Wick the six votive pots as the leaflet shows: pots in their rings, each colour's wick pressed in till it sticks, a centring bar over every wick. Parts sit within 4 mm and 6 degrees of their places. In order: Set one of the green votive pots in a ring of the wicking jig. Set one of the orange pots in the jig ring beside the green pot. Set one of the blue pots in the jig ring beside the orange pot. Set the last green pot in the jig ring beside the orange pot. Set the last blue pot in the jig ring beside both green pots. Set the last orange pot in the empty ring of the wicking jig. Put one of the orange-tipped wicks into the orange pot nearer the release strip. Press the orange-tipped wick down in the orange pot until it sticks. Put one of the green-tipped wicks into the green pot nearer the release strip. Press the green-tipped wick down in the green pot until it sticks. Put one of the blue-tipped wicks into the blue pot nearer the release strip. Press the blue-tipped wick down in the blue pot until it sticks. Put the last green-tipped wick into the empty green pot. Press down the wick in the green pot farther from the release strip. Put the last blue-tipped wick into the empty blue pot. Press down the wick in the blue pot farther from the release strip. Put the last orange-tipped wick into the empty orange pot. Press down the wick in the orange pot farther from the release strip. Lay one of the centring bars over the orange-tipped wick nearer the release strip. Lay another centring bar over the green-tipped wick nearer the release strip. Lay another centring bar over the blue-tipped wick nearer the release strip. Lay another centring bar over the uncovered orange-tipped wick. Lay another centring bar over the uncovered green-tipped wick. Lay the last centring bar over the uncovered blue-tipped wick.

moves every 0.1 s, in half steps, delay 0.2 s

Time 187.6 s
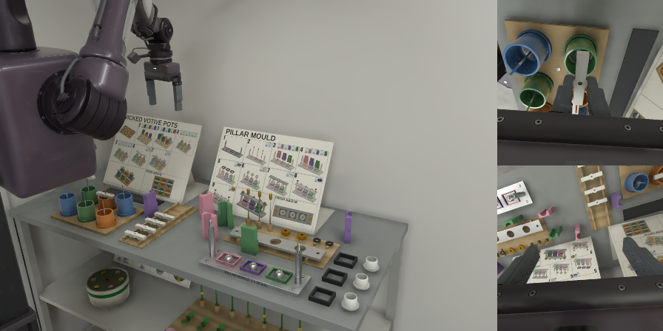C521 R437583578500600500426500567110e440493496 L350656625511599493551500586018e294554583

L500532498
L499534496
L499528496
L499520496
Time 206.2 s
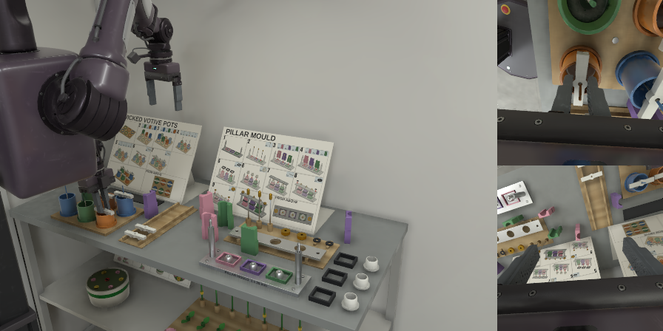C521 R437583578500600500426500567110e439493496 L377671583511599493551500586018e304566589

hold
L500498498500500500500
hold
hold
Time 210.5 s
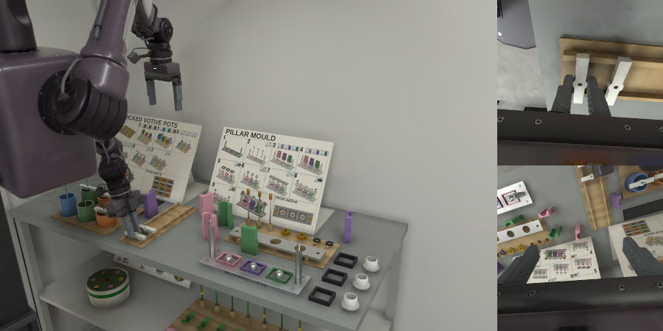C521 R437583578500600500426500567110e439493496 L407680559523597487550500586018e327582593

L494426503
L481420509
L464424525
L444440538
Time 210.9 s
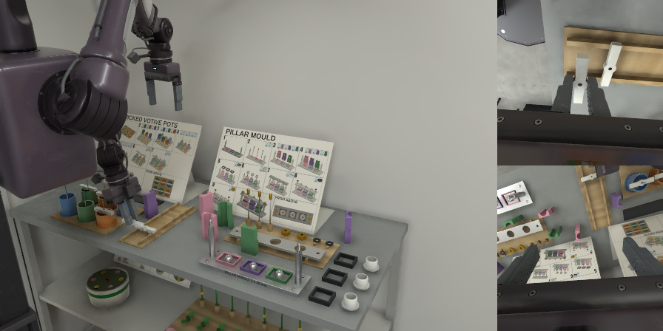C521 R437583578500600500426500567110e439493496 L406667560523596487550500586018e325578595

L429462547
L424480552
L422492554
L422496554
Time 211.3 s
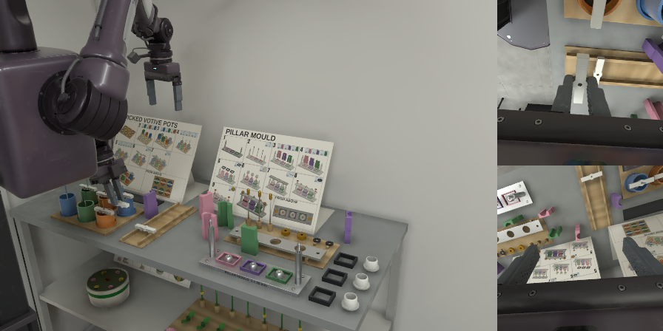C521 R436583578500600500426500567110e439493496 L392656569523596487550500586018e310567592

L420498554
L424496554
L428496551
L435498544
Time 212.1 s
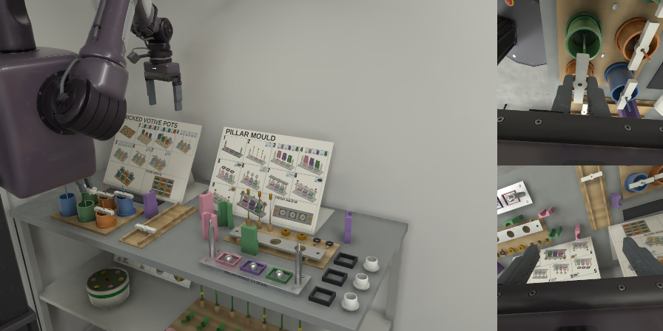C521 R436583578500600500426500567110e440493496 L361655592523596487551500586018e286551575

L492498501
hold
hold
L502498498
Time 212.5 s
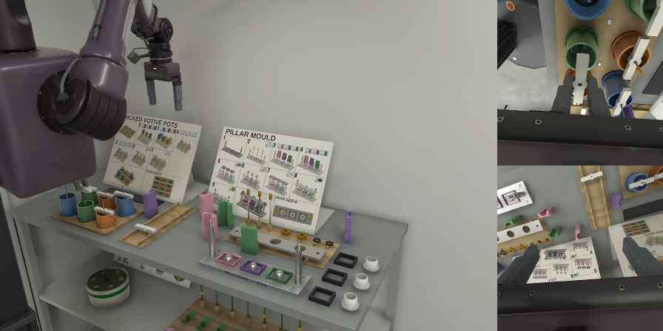C521 R437583578500600500426500567110e440493496 L357655594523596487551500586018e285549574

L502500498
L500504500
L500508500
L500510498
L499516496
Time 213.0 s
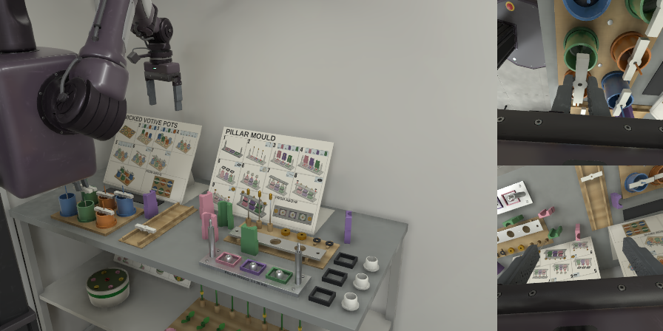C521 R437583578500600500426500567110e440493496 L357656594523596487551500586018e285549574

L501524496
L502530498
L500534498
L500532498
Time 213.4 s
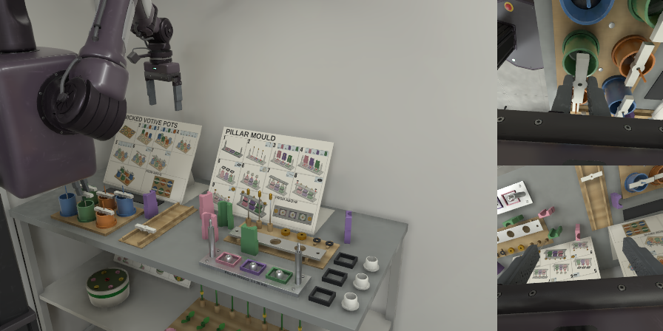C521 R436583578500600500426500567110e440493496 L358660594523596487551500586018e286551575

L499526496
L499516496
hold
hold
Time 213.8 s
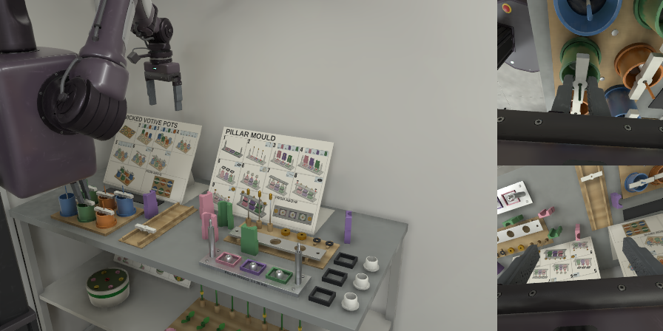C521 R437583578500600500426500567110e439493496 L357667594523596487551500586018e289553578

hold
L500498498500500500513
hold
hold
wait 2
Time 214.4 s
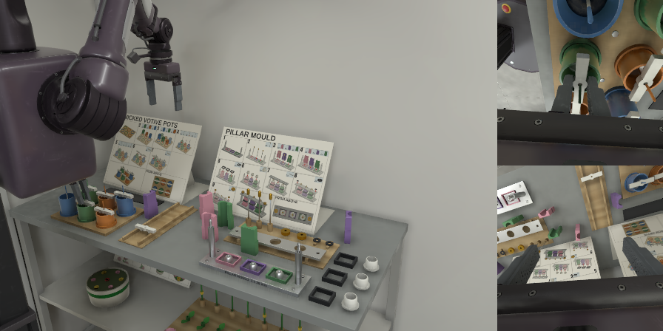C521 R437583578500600500426500567110e440493496 L357668594523596487550500586023e289554578

hold
L501486496
L501466496
L502440498
L500418498e476482476
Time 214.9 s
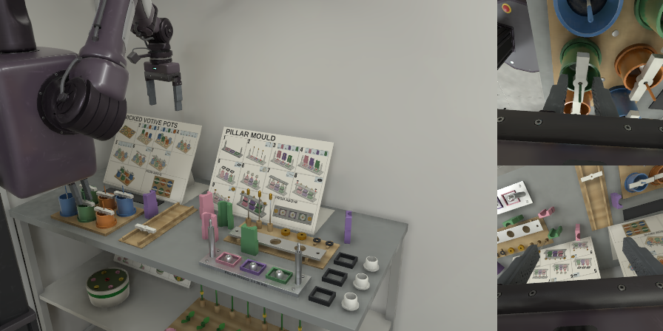C521 R436583578500600500426500567110e440493496 L358667594523596487551500586031e289553578

L516422489
L548444473
L571478463
L585512461
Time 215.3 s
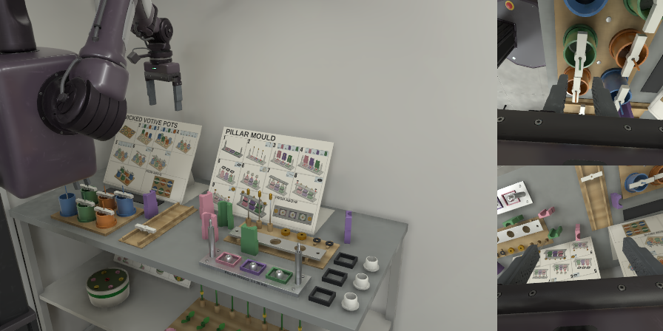C521 R436583578500600500426500567110e440493496 L359652594523596487550500586031e284550573

L588534458
L588542456
L586542457
L586540457e583550545
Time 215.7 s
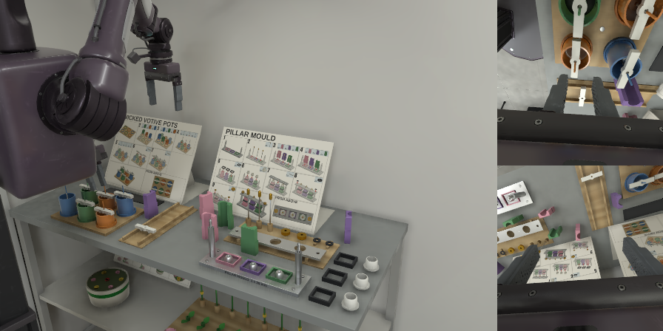C521 R437583578500600500426500567110e439493496 L377653586523596487551500586031e294557583

L584538455e588546538
L582536459
L573534465
L562530469
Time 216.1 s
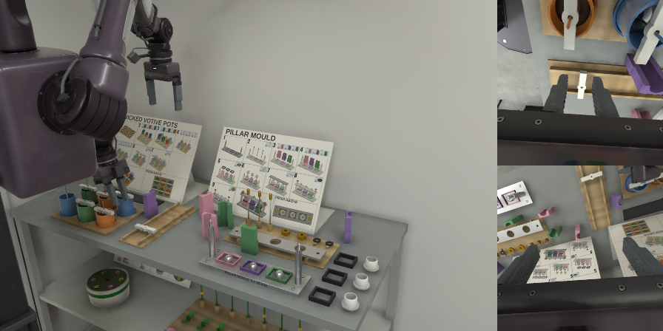C521 R436583578500600500426500567110e439493496 L396662577522596486551500586031e312568593

L548522473
L533514480
L520508486
L509502494
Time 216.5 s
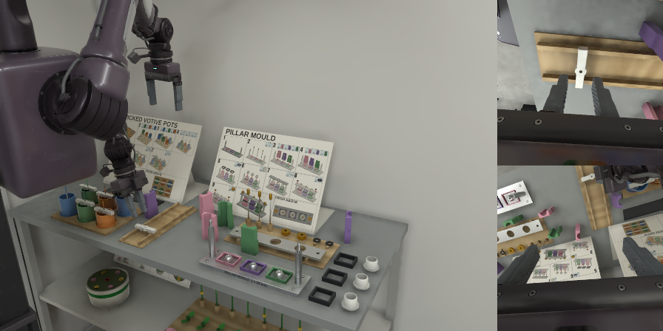C521 R437583578500600500426500567110e439493496 L409669571522596486551500586031e326576595

hold
L500498498
hold
L499506496
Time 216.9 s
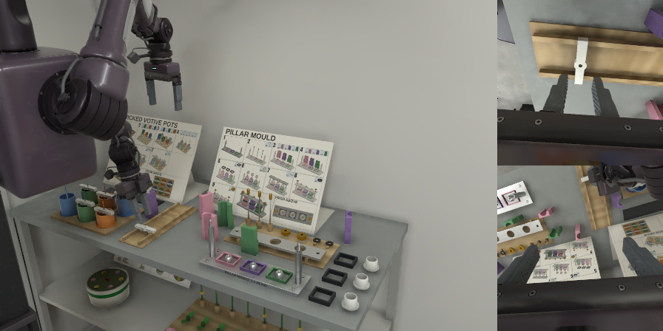C521 R436583578500600500426500567110e439493496 L413670569523596487550500586031e329578596

L499520496
L499532496
L500536498
L502532498
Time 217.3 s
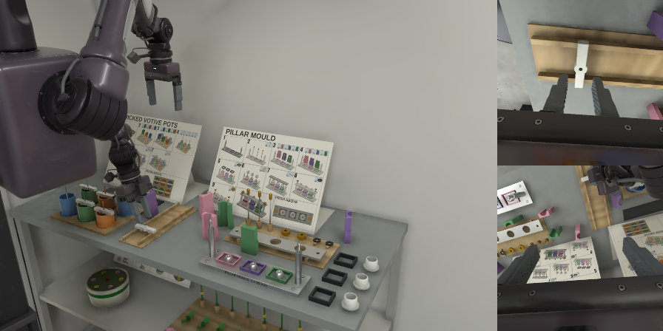C521 R437583578500600500426500567110e439493496 L413674569523596487551500586031e329579595

L500524498
L500514498
hold
hold
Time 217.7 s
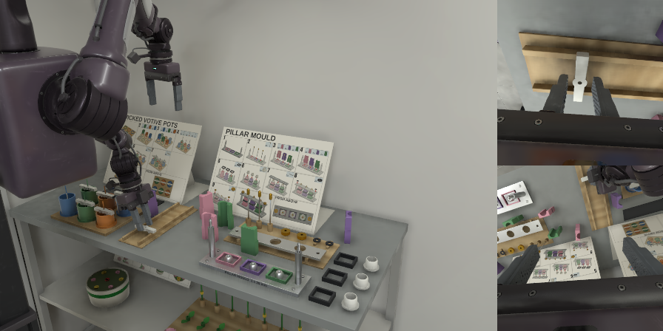C521 R437583578500600500426500567110e439493496 L413680569523596487550500586031e331582594

hold
L499498496500500500481
hold
hold
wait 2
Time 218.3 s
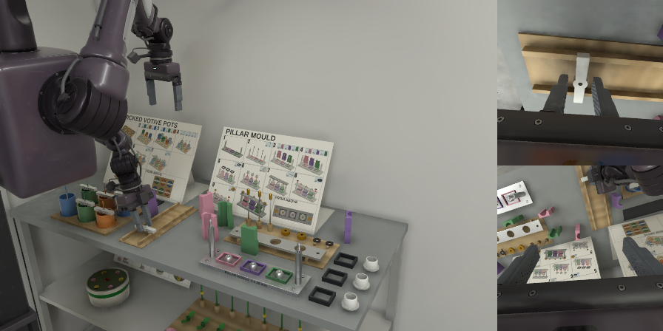C521 R437583578500600500426500567110e439493496 L413680569523596486551500586024e331582594

hold
L500488498502500500493
L500468498502500500504
L500442498e498474511
L496422501e492462514
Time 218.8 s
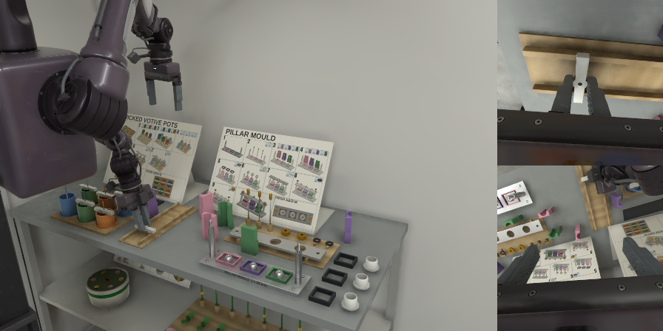C521 R437583578500600500426500567110e439493496 L413680569523596487551500586018e330582594

L485414507
L466414514
L445430524
L427454535
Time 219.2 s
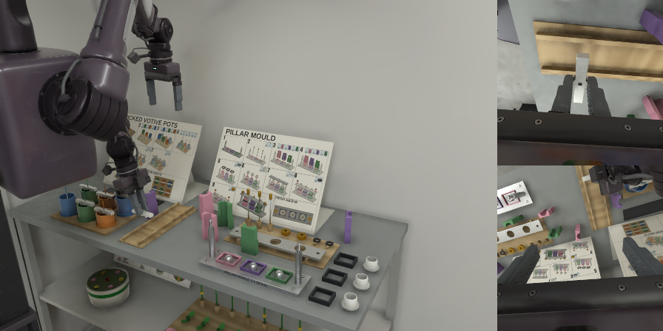C521 R437583578500600500426500567110e439493496 L411664570523596487550499586018e327574596

L413476539
L410490542
L410498542
L410498542
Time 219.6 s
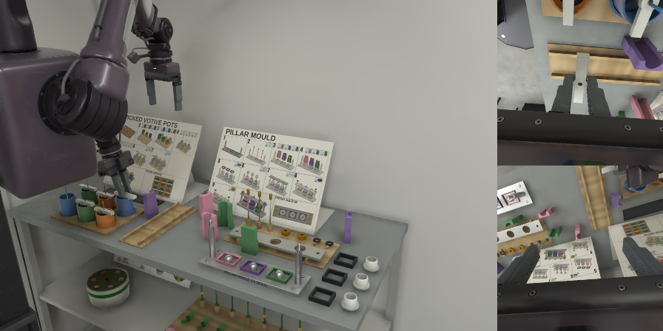C521 R436583578500600500426500567110e439493496 L396653577523596487550499586018e309565592

L412498542500500502500
L410498542
L410498542
L410496542
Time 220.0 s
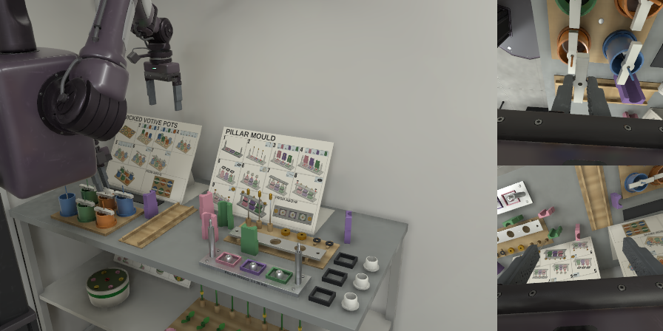C521 R436583578500600500426500567110e439493496 L376653587523597487551500586018e293556582

L412498542
L415498539
L425498533
L436496529e486496480
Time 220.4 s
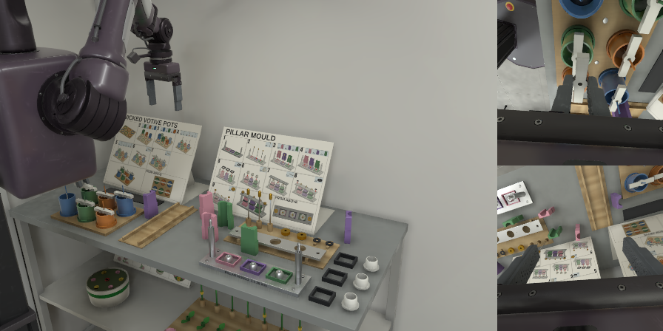C521 R436583578500600500426500567110e439493496 L356653597522597487551500586018e284549573

L451496523e492500487
L464498514
L475500506
hold
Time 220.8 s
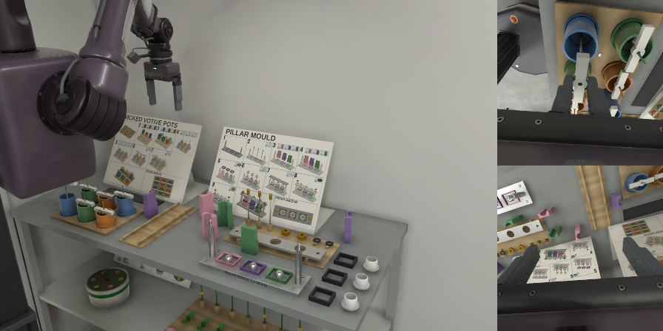C521 R436583578500600500426500567110e440493496 L341652604523597487551500586018e281546567

hold
L502498498
hold
L500500498
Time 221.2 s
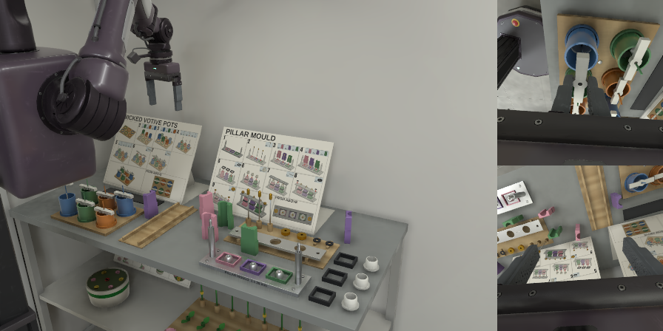C521 R437583578500600500426500567110e440493496 L338653605522597487551500586018e280545566

L502504498
L502508498
L502510498
L500516498
L499524496
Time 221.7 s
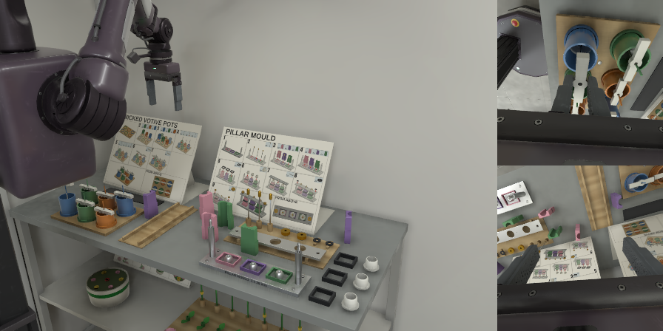C521 R436583578500600500426500567110e440493496 L338654605522597487551500586018e281546567

L499530496
L502534498
L500532498
L500526498
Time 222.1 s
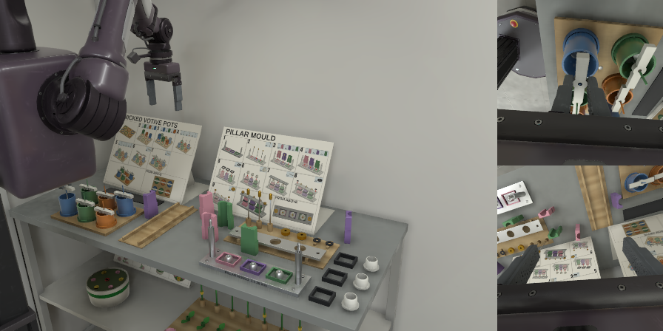C521 R436583578500600500426500567110e440493496 L338659605522597487551500586018e282547570

L499514496
L501504496
hold
hold
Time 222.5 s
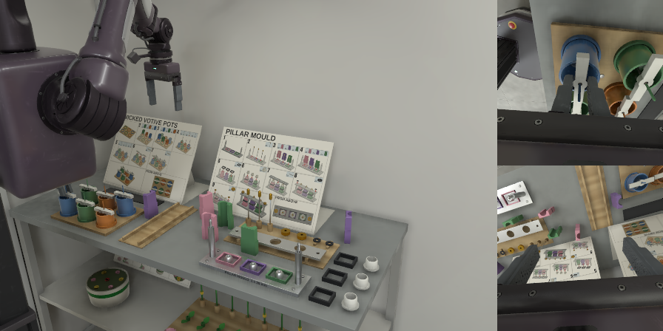C521 R437583578500600500426500567110e440493496 L338665606522597487551500586018e284549572

hold
L500498498500500500511
hold
hold
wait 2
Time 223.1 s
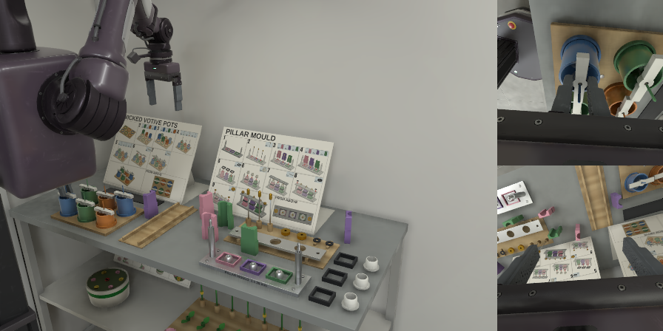C521 R437583578500600500426500567110e440493496 L338665605522597487551500586018e284549572

hold
L500486498
L500464498
L499440496
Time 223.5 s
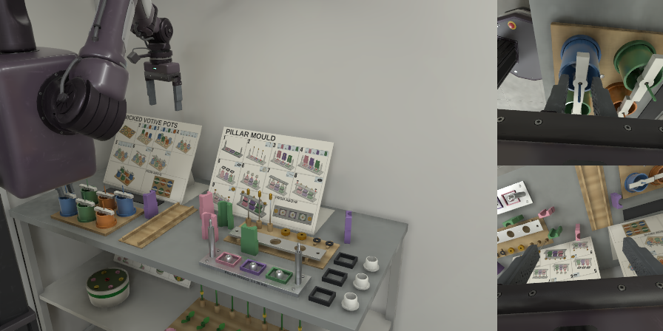C521 R436583578500600500426500567110e440493496 L338665605522597487551500586029e284549572

L499420494
L499414492
L496424487
L491444481e487492474
